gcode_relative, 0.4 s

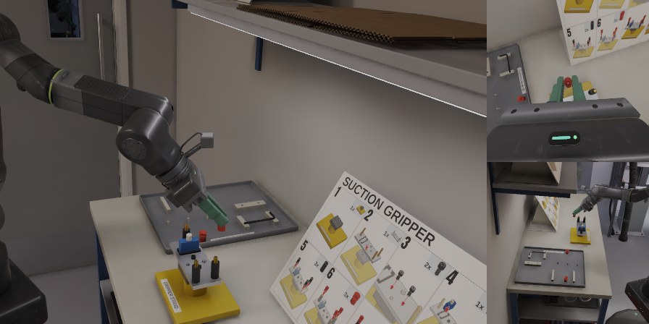R 375 -503 181, 53 -40 -75, -60 -80 0, 16. Base. Camera -212 -1095 644, 68 63 -38, 69 -72 6

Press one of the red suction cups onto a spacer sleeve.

G91 G1 X-44.4 Y-33.3 Z-2.5 A-0.1 B-0.3 C-4.3 S14.0
